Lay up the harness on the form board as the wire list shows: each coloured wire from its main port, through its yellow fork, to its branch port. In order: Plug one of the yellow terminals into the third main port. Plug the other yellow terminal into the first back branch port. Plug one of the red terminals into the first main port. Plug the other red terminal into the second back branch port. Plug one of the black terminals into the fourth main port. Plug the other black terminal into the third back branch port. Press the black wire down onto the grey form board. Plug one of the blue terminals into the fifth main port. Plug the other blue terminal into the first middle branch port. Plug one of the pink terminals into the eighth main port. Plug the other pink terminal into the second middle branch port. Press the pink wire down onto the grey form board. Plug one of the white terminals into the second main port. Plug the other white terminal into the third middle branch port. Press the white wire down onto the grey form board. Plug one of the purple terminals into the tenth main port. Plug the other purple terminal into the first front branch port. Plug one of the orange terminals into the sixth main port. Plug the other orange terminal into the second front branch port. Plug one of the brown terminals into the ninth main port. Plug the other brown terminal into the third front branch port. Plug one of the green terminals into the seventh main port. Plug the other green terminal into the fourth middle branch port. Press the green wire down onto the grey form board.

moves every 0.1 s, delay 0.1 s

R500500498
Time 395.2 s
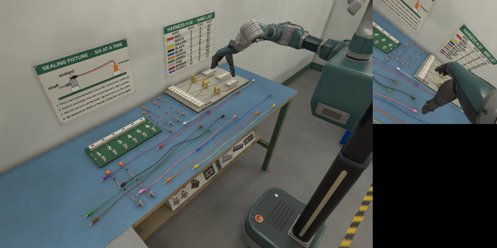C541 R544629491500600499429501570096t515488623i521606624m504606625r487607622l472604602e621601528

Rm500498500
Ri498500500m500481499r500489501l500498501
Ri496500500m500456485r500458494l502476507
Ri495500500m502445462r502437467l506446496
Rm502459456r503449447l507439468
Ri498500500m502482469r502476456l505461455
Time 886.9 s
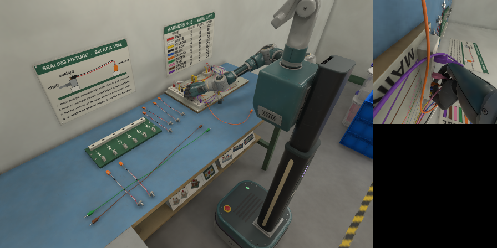C541 R503693542442549565423493436000t516536605i519557608m506544568r490540559l479540554e619638555

R508488489t502493502i498508500m500500506r500500504
R510483487i499505501m500500502r500500502
R510484489t500499500i499501500m500500502r500500502l500500502
R506490493i500499500m500500502r500500502l500500501
Rr500500502
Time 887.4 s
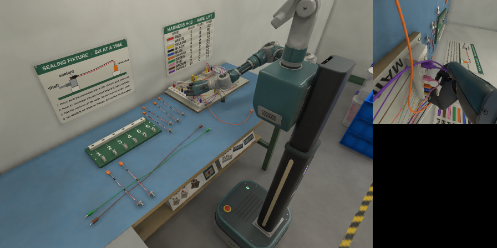C541 R507687537442549565423493436008t517530607i518564608m506544573r490540564l479539559e622634556

Rm500500501r500500502
hold
hold
R501485497
R503468496t500499500i500501500
R508452493497504499500e502463505
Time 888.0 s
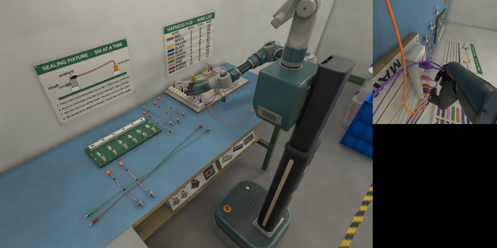C541 R507683537442549565423493436008t517531607i518563608m506543574r490540566l479539560e622630557

R514449490494509497500e503459505
R520461488490515496500e500470502
R525480487486519494500e498484500
R527494488484522493500e494494499
R526499488484523493500e492496500
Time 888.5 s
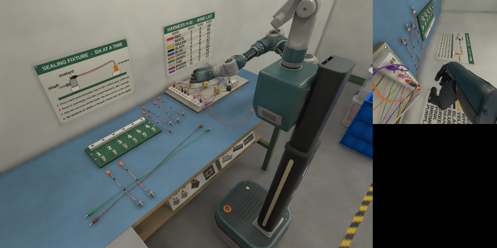C541 R517666532460563566411489456009t517530607i518564608m506543574r490540566l479539560e622618558

R526503487484524493500
R526502487484524493500
R527503487483523493500
R527502489483523494500
R527502488484524493500e493500500
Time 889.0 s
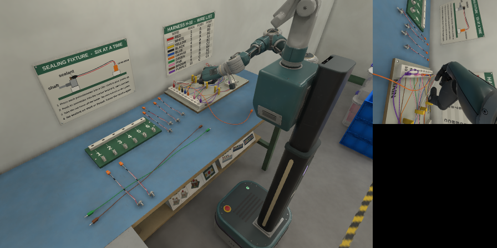C541 R532668526492583555400493497009t517530607i518564608m506543574r490540566l479539560e618618558

R525502488485522493500e493498499
R515501491490514495500
R506500496496506498500
hold
hold
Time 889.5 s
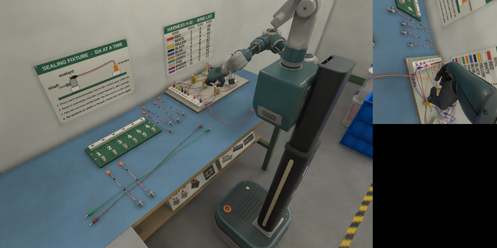C541 R541669522510591539403502522009t517530607i518564608m506543574r490540566l479539560e616618558

hold
hold
B499500499
B491499490
B477497474
B461496455
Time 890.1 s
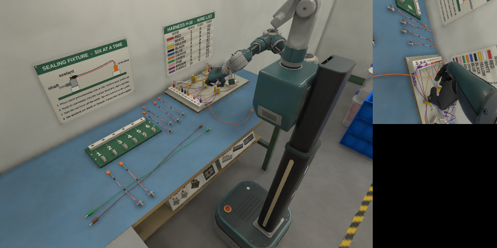C541 R545669522512591539403502525009t517530607i518564608m506543574r490540566l479539560e622618555

B448495440
B441495433
B441495433
B448496440
B460496453
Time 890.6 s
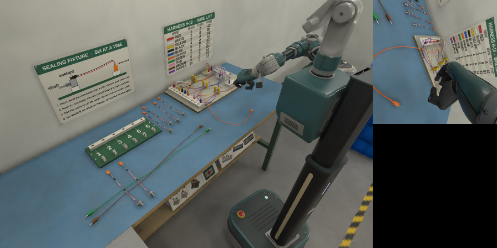C541 R587668512520591536411501545009t517530607i518564608m506543574r490540566l479539560e667618530

B476497471
hold
hold
hold
hold
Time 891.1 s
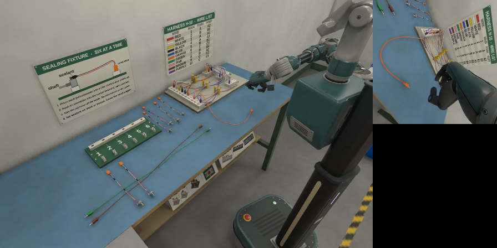C541 R594669510522591534413502550009t517530607i518564608m506543574r490540566l479539560e677618523

hold
hold
hold
hold
hold
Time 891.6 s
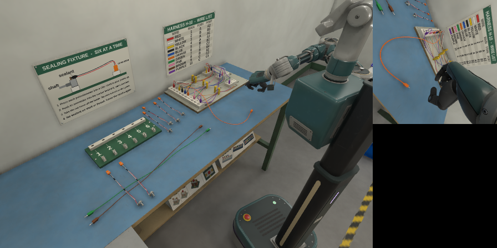C541 R595669510522591534413502550009t517530607i518564608m506543574r490540566l479539560e677618523

hold
R500512498
R501525498
R501541499
R502547499e502525497
R502545498
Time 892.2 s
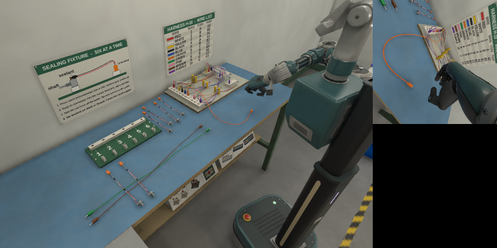C541 R596680510522591534413502550009t517530607i518564608m506543574r490540566l479539560e677626522

R501534498
R500519498
R500507499
hold
hold
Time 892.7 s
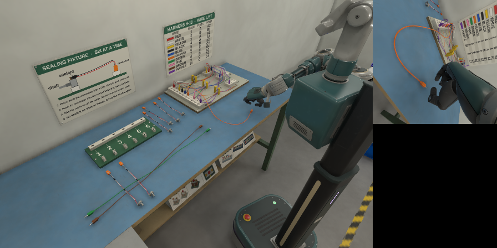C541 R596692510522591535413502550009t517530607i518564608m506543574r490540566l479539560e678631521

hold
hold
R499499499
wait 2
R499506499507500496500
R499512498513500493500
R498516497516500491500
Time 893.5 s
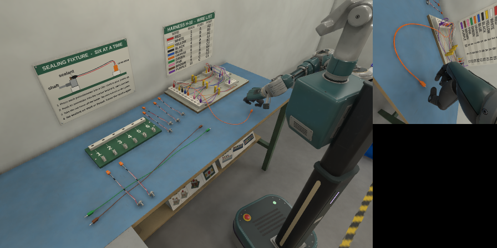C541 R596694510526587542413502550009t517530607i518564608m506543574r490540566l479539560e673633522

R499515497516501491500
R500517498516501491500e467513498
R500518497514501492500e470513497
R499517498509500495500e482511497
R499514498e493509497
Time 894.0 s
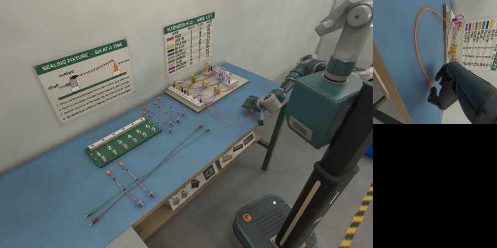C541 R596702510537570560414502551009t517530607i518564608m506543574r490540566l479539560e658640521

R501508499e500503499
hold
hold
Rt500502500i500497500
Rt500505500i500495500
hold
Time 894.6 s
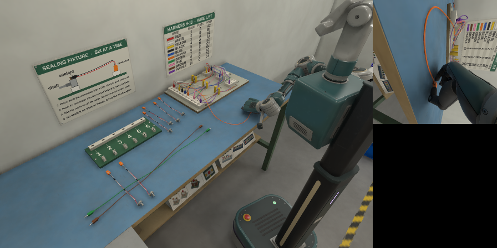C541 R597704510537570561414502551007t517532606i518563608m506543574r490540566l479539560e657641520

Ri501495500
Ri501495500
Ri501495500
Rt500501500i500495500
Rt500502500i500494500
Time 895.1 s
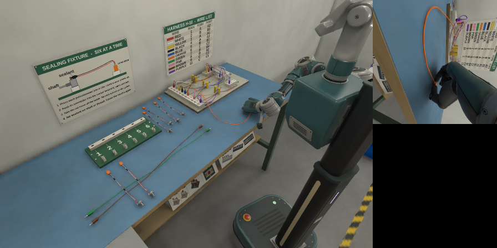C541 R596704511537570561414501551001t517535606i518559608m506543574r490540566l479539560e657641520

hold
Rt501502498i501495497r500500499
Rt502511493i503487492m500500497r500500497l500500498
R501496499t503519487i505481485
R499484498t503520486i505480485m500500497r500500497l501500497
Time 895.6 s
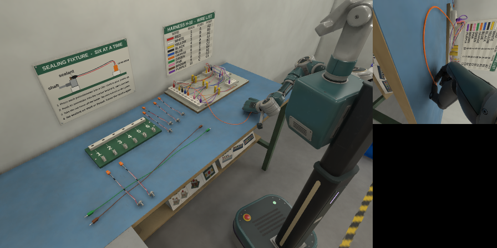C541 R597703511537570561414502551000t518537606i519557608m506544572r490540564l479539558e658641520

R498470499499501501500t503520487i504480486m500500497r500500497
R498462500499503502500t502516491i504484490m500500497l501501497
R499453500498507505500t501511494i502487493m500500497r500500497e503479505
R499443500496512509500t501509495i502489494m500500497r500500497l500500498e503477505
R498434500494516512500t501510494i501488493m500500497l500500498e501467506
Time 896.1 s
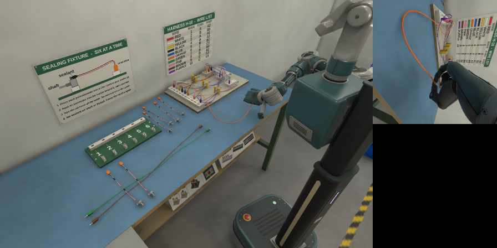C541 R596683511537575555419498558000t518537606i523556608m506544567r491540560l479540554e659632523

R499432500493517513500t502513492i498487491m500500497r500501497l500500498e500449506
R499431500493518513500t503516490i503485489m500500497l500501498
R499431499493518513500t503518489i504483488m500501498e502424497
R498433500492519513500t503520487i504481486m500501498r499501499l500501499e506413490
R495431501492520515500t504522485i505480484m500501499l500501499e513410482
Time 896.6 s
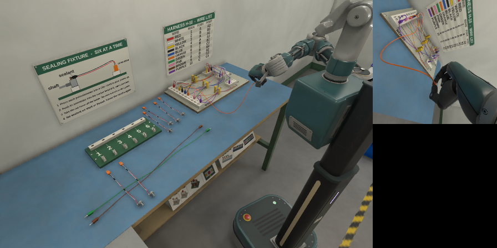C541 R595649511531588535442489581000t517536606i519557608m506544563r490541557l479541552e660600522

R492435501491521516500t503520487i504481486m500501499r499501499e514430478
R490438502491522516500t502516490i503484489m500501499r500501499l500501499e513438475
R488444503491522516500t502511494i502488493m500501498r500501498l500501498e511446473
R485448504492522516500t502509495i502490494m500500499r500501499l500501499e508454473
R484451504492522517500r500501500e503468479
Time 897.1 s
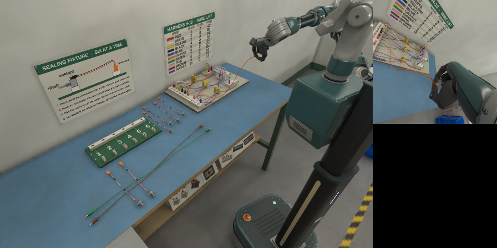C541 R589620512512598512480491598000t518537606i521556608m506546561r490542555l478542550e665569510

R482454504492521517500m500500501l500500501e498480485
R483457506491521517500t501512493i499489492m500500501e497481485
R484459507491521517500i499489493e497482485
R488462508492522517500t502512493
R494469510492522517500t503515491i497487491
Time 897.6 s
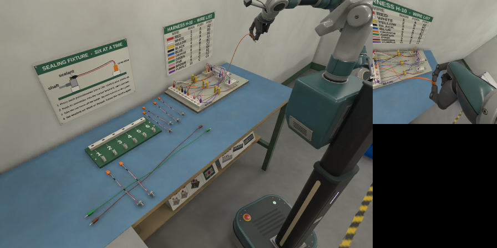C541 R580598515484599498519505598000t517536606i525555608m506546562r490543556l478543551e664560502

R506479517492522517500t504517490i496486490
R519490524492521517500t504519488i498483488l501499500
R532502530492520516500t504518488i501483488
R541514535493519515500t504514492i502487492m500500499r500501499l500500499e548524510
R544525538494516512500t504510494i501491494e551529508
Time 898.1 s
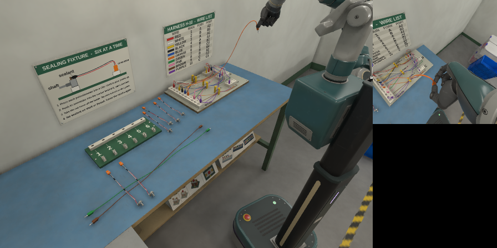C541 R590595528455589496548527583000t517537606i519556608m506546562r490543555l478542551e679566505

R542532539496511509500e547532507
R537536539497507505500t502510494m500500501l501500500
R532540539499504502500
R526539536
R521533530t501511494i502490495r499499501l500500501
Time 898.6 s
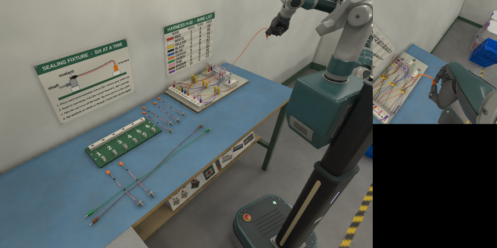C541 R609614548447585498555536575000t519536606i519556607m506546562r490544555l478542550e697582508

R514522519
R507510508t501510495i502491495
hold
R499499498
hold
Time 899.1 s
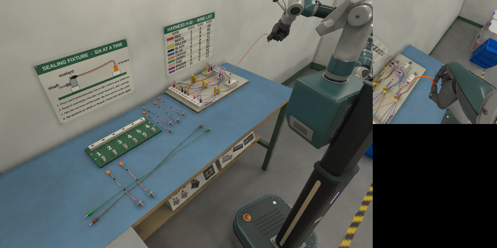C541 R613619553447585498555536575000t519536606i520556608m506546563r489543556l478542551e700586508

hold
hold
R500504488
R501510476
R501513468500500501500
R502514467
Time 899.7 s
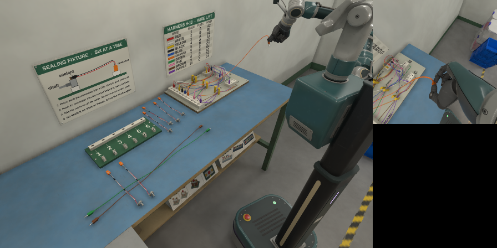C541 R613622547447585499555535576000t519536606i520556608m506546563r489543556l478542551e703588508

R501514469
R501513472
R500508482
hold
R500500498
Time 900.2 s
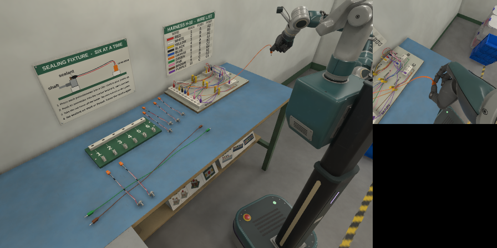C541 R613628535447584499555536575000t519536606i520556608m506546563r489543556l478542551e705589507

hold
hold
hold
hold
R499499498
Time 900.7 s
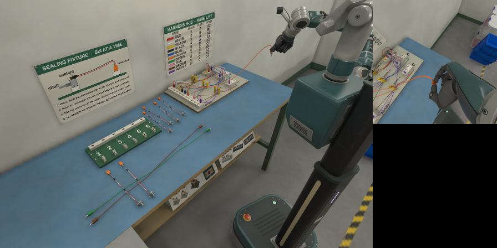C541 R613628535447585499555536575000t519536606i520556608m506546563r489543556l478542551e705589507

hold
hold
hold
hold
R499505492
R499512486
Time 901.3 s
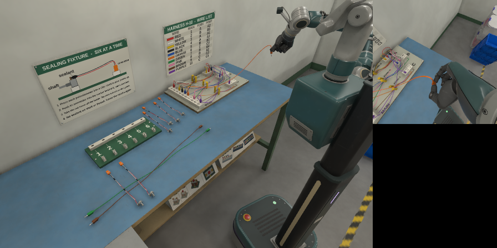C541 R613628535447585499555536575000t519536606i520557608m506546563r489543556l478542551e705589507

R499520487
R500525494
R500528499
R499527504e502510502
R496517517e498506503
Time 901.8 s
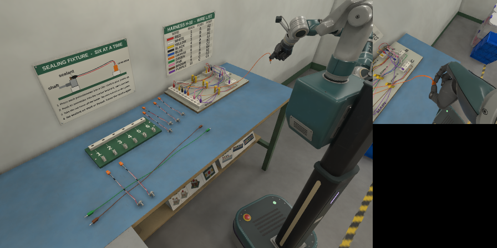C541 R613639532447585499555536575000t519536606i520557608m506546563r489543556l478542551e706594508

R492507532e493502505
R489502544e487502508
R486502549t501511493i501489493e482502510
R483505553t502514492i502487492e477502512
R480509556t502516490i503485490e472503514
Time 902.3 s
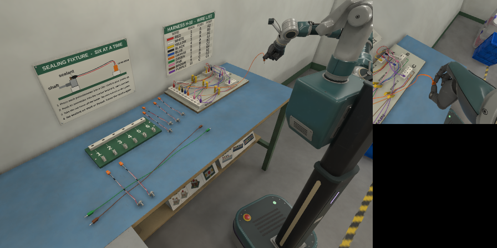C541 R609644551447585498555536575000t519536606i518557608m506546563r489543556l478542551e698594512

R479512558502499500500t502518489i504483489e469506515
R479514558504498501500t502520487i504482487e469510514
R480518557507495503500t503522485i505480485e471514513
R481521555510493504500
R481525553512491505500t503523484i505479484
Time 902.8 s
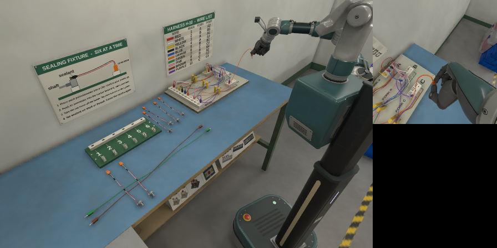C541 R599652581445584499550533580000t519536606i518557608m506546563r489543556l478542551e683600520

R481527550515489506500
R478531538518487506500
R476532520519486507500e490525504
R475529486518486507500e506521500
R477524457516488506500e517520498
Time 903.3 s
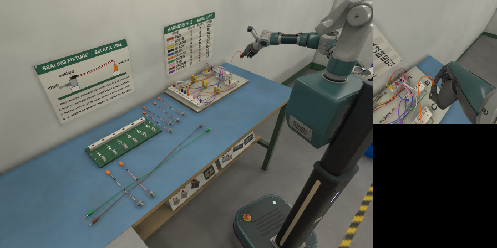C541 R589667601437577508529514595000t519536606i518557608m506546563r489543556l478542551e677612522

R479523444513490505500
R481526450509493505500
R484531465505495503500
R487531479e494522500
R490529487t501519488i504482488r500501499e492519500
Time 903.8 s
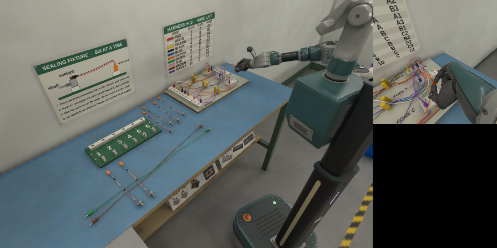C541 R579680580431571512516498599000t519536606i518557608m506546563r489543556l478542551e682624521

R492525490t500515491i503485491m500500499l500500499e492515500
R496515494t500511494i502489494
hold
Rl501500500
hold
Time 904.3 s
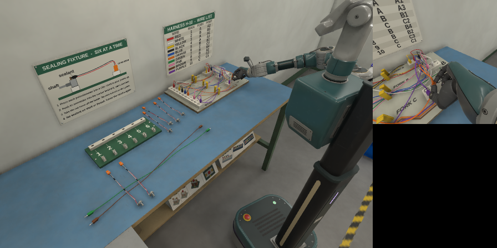C541 R577689577431571512516498599000t518536606i518557609m506546562r489544555l477542550e679628521

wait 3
R500499499
hold
hold
R499502500501501500500
R498505501502501501500
R498507501
R499506500
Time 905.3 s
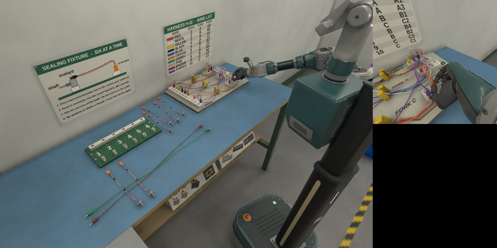C541 R576690578431571514517497599000t518536606i518557609m506546562r490544555l478542550e679630521

hold
hold
Rt500511494i502489493m500500501r500500501
hold
R500500499
